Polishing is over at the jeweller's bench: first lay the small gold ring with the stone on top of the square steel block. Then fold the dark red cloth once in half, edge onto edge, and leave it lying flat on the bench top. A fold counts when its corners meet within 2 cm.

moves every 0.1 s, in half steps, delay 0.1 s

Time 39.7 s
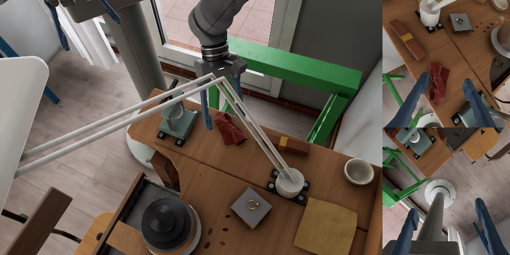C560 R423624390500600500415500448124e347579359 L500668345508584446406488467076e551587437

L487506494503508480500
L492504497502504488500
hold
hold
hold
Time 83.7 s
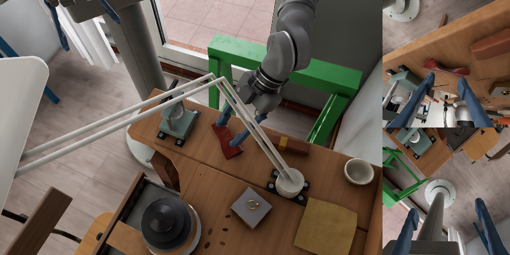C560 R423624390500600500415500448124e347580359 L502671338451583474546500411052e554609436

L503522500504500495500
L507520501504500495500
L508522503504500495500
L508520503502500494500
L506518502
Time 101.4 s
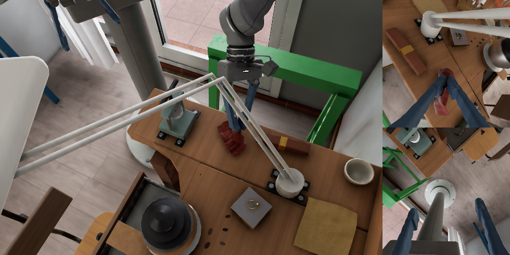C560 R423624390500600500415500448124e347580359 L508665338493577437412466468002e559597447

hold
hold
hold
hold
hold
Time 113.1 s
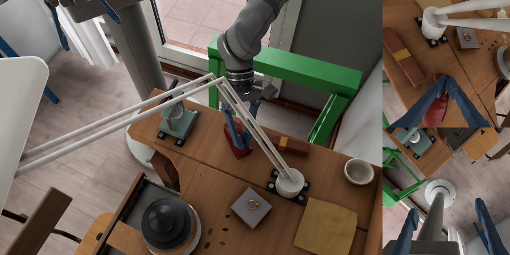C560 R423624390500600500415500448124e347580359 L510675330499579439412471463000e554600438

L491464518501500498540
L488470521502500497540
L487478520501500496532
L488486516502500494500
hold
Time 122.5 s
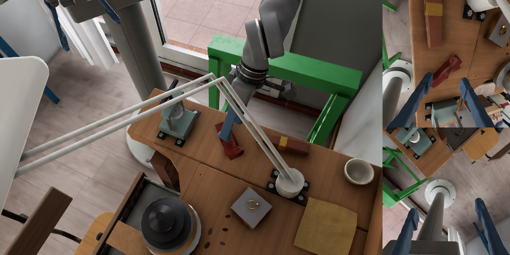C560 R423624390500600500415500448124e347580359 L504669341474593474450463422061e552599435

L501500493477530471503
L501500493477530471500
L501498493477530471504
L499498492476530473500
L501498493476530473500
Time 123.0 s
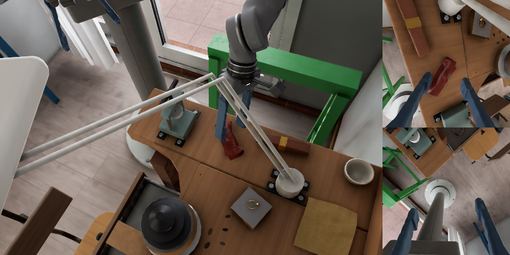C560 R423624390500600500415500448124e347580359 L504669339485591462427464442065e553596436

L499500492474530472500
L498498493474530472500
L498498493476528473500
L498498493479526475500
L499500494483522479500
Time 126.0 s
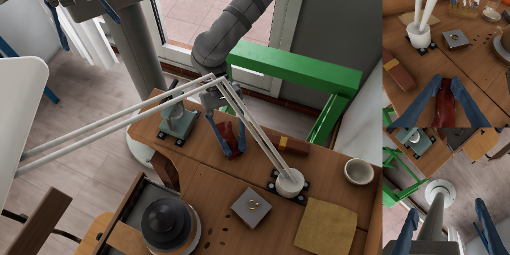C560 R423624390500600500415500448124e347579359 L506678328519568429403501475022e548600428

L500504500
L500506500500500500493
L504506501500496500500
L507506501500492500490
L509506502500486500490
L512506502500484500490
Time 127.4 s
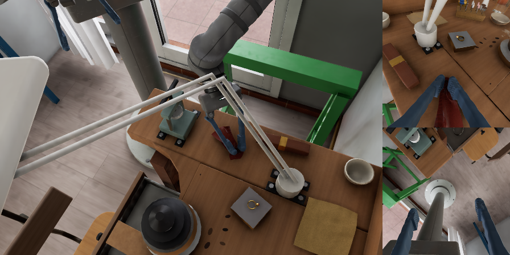C560 R423624390500600500415500448124e347579359 L508678328525568431406500467008e546600427

L509502502500510500500
L510500500502510501516
L507498501500508503500
L504496501499504504500
L503490500498502509500
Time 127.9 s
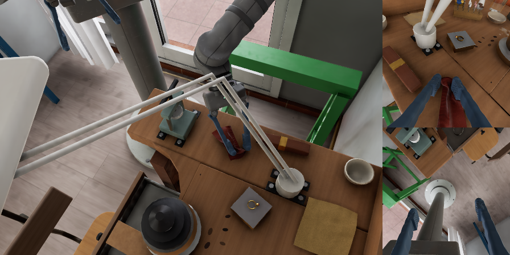C560 R423624390500600500415500448124e347580359 L509678329520568430404500472024e549600430

L500482500497500513500
L500476500498500522500e520496529
L499474502500502526518
L495474506504502524500
L488476511508504519540
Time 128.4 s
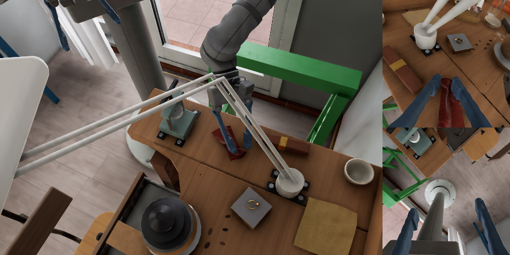C560 R423624390500600500415500448124e347580359 L509675329512569429404489473024e552600435

L477476523515506517540
L471476530519506518537
L473478534520504516500
L478484531518502512500
L485492522
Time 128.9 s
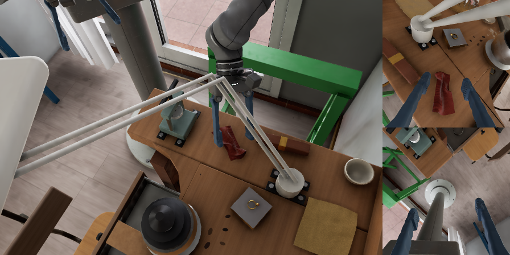C560 R423624390500600500415500448124e347580359 L505669333501576436406479474070e554596438

hold
hold
hold
hold
L501506498498498496463
L501510496496496492460
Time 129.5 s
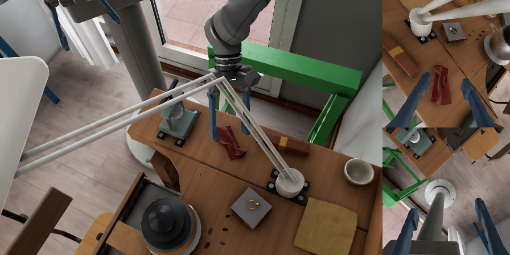C560 R423624390500600500415500448124e347579359 L503668336498580440406478474070e554595439

L499520492492494484460
L497524490490492477500e476496463
L497524490489492476460e474496462
L498520493491494480477e475496467
L500520497494498482500
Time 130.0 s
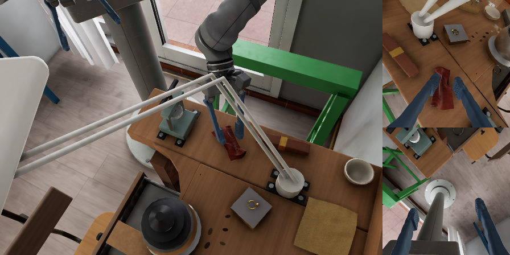C560 R423624390500600500415500448124e347579359 L503672334509576436405487471030e551595434

L498522499497500482500
L498520499501500483500
L498520499502500484500
L500518500
L500518500502500491500
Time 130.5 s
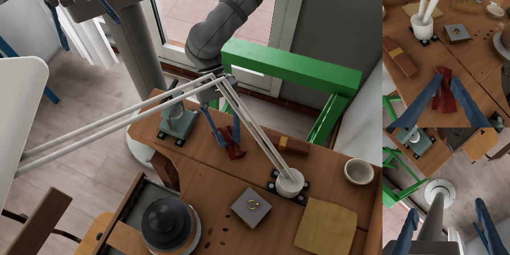C560 R423624390500600500415500448124e347579359 L503676334519573435405498470021e547595428

hold
hold
hold
hold
L500506500500500503500
L500506500501500506508
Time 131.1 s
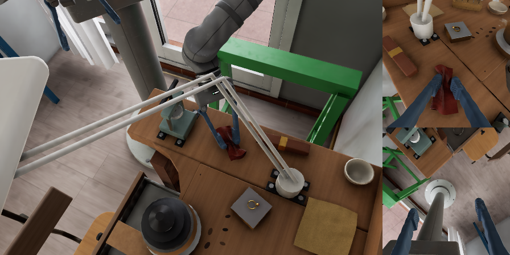C560 R423624390500600500415500448124e347579359 L503678334522573435405502470021e545595426

L502508501
L503506502500500503516
L503506502
L506508502
hold
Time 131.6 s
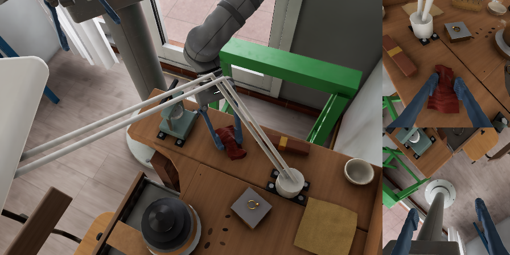C560 R422624390500600500415500448124e347580359 L503678334520573435405500470036e546596427

hold
hold
L503508502500500500506
L506508502500500500511
hold
L506508502
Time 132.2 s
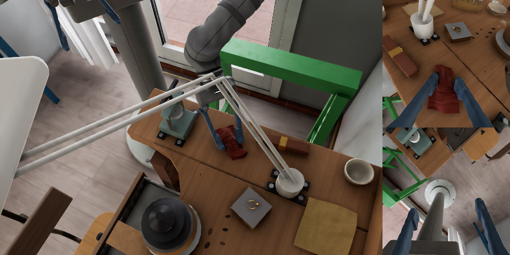C560 R422624390500600500415500448124e347579359 L504678334520573434405500470044e546596428

hold
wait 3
L503504502
L503498502500498503500
L503490502499498507500
L502482501498500512505
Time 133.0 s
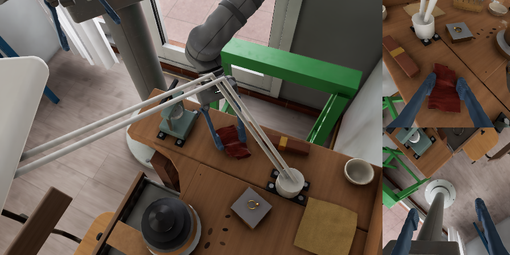C560 R423624390500600500415500448124e347579359 L504678334520573435405499470047e547596428

L501474498499500520500
L501470496500502526519
L502468494505502529500e526496538
L504466495506502528527e523492536
L504470495507502523500e514490527
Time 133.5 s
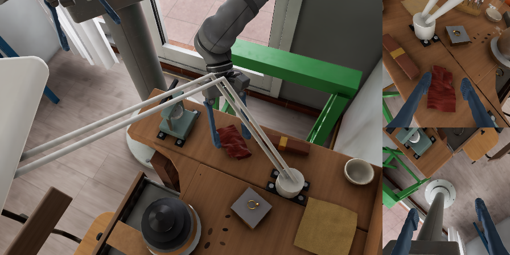C560 R423624390500600500415500448124e347580359 L505673334509576435406485470072e551596434

L502476497505502517500
L504486498
hold
L500498500
hold
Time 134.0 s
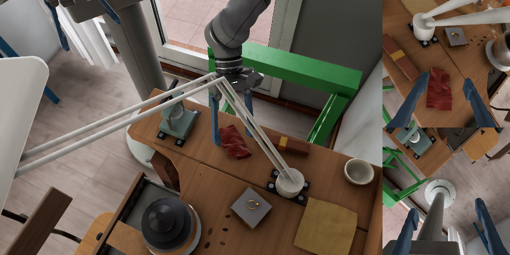C560 R423624390500600500415500448124e347580359 L505669333501578437407477471078e553595438

hold
L498506499499500494470
L496512499499498489460
L491520498501496480460
L490524497500494474460
L490522497500494474500
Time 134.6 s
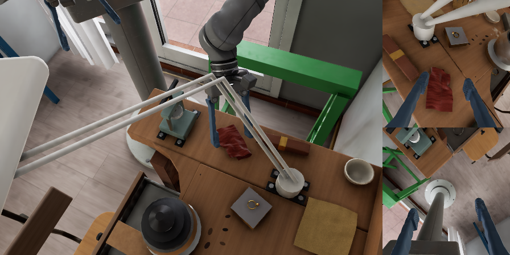C560 R423624390500600500415500448124e347579359 L504671333507577437406484469076e552594435

L492518497497494478460
L496512499500496484479
L498510499500498490500
L498512499502500491500
L498514499
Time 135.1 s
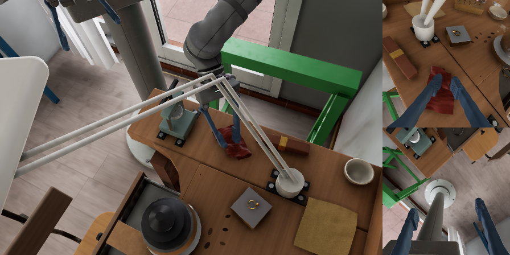C560 R423624390500600500415500448124e347579359 L503674333519575437406496467019e546593428

L498516499502500494500
L500516500
L500518500
L500518500
L500514500
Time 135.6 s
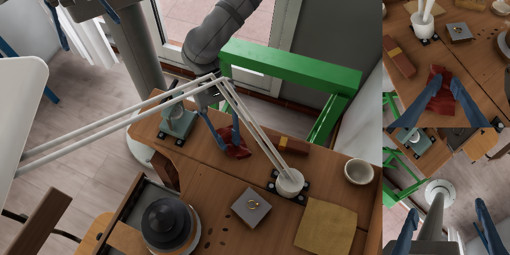C560 R423624390500600500415500448124e347579359 L503677332521576438406499467019e544594426

L500510500
L499508502
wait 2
L499508502
L496508505503500502500
L494508508506500502500
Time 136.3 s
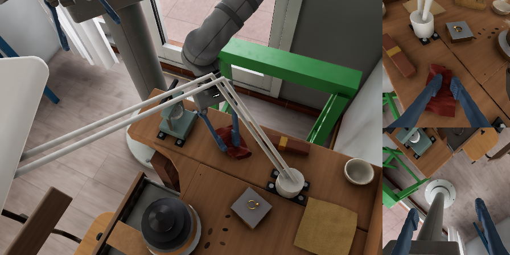C560 R423624390500600500415500448124e347579359 L503678332522575438406500467020e544595425

L491508511508500503500e495492496
L490508513508500503500
L489508514508500503500
L489508514509500505500
L489508514509500505500
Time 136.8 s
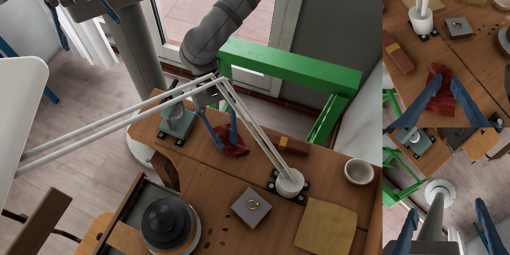C560 R423624390500600500415500448124e347579359 L501678334521578441406500467019e543593425

L490508513
L493508509506500502500
hold
L496508505
hold
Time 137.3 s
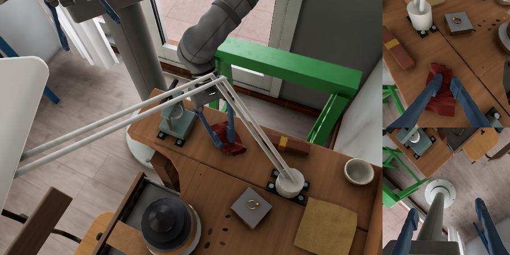C560 R423624390500600500415500448124e347579359 L500678336520580444406500467019e543592425

hold
L499508502502498501494
hold
hold
hold
hold
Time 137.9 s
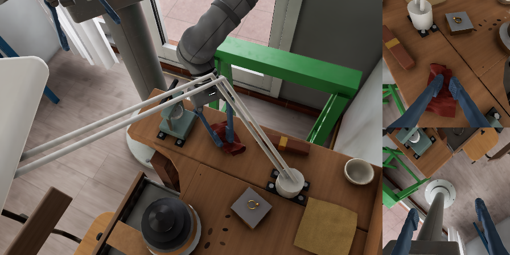C560 R423624390500600500415500448124e347579359 L500679336520581444406500466014e542592424

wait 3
L496506502502502501496
hold
L494506501502500501493
L493506499
L491504498502500501495
L491504498
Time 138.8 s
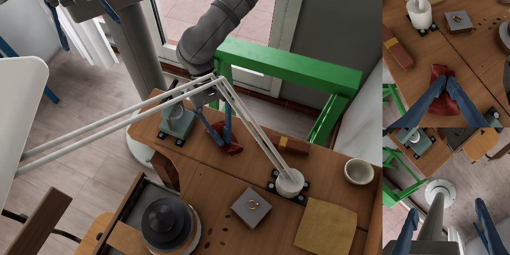C560 R423624390500600500415500448124e347579359 L499679336520581445406500466003e542592424

L494504498
L494504498502500501500
hold
hold
hold
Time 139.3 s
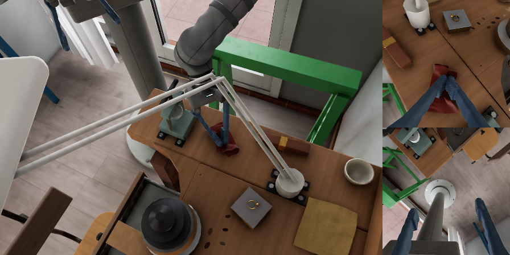C560 R423624390500600500415500448124e347579359 L498679335519581445406500467000e541592423

hold
L498498499499500504500
L501492498497500508500
L502484497495500509500
L504478498494500511500
L501482498
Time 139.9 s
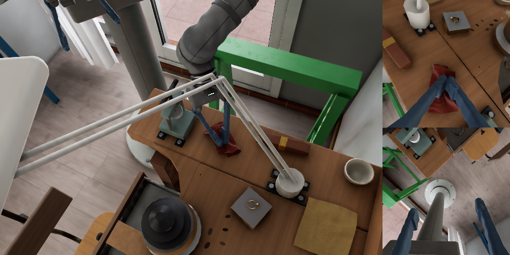C560 R423624390500600500415500448124e347579359 L498677335516581444406496467000e543593424

hold
L500496500
hold
hold
L502496501499500502517
L503492500498502503540
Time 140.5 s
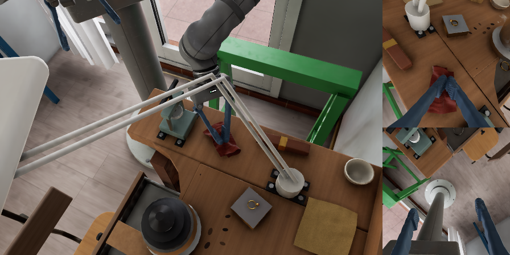C560 R423624390500600500415500448124e347580359 L498676335514581443406493467000e545593427

L506484499497504510540
L508480499495504516540
L508480499493504518540
L507484501493504515532
L504490501
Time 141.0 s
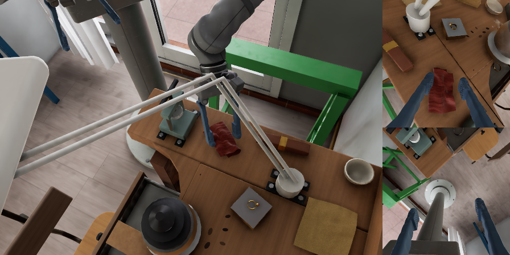C560 R423624390500600500415500448124e347580359 L499672335506580440406484469067e549594431

hold
hold
hold
L498502499501500498469
L498504499502498494460
L497508495504496485460
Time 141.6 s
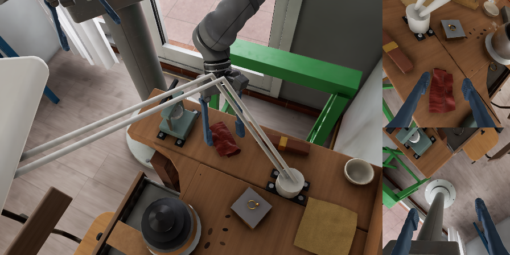C560 R423624390500600500415500448124e347580359 L500672335504579439406482470072e551595434

L497512495503494480460e463476460
L495512496503494480465
L497510498502496484500
L498508499503498490500
L498508499503498492500
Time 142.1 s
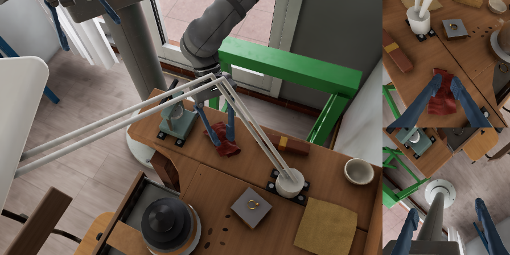C560 R423624390500600500415500448124e347579359 L499674334515580441406493467021e545592427

L498512499503500492500
L498514499505500494500
L498516499505500494500
L500518500
L499518502
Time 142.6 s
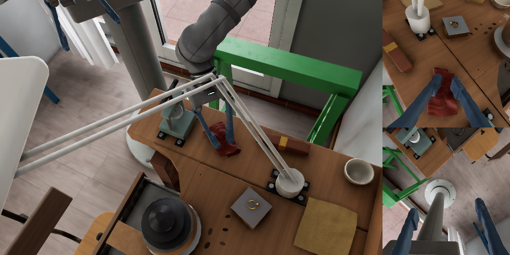C560 R423624390500600500415500448124e347579359 L499676334519580444406499467021e542591424

L500518500
L500514500
L500510500
L500508500502500501500
hold
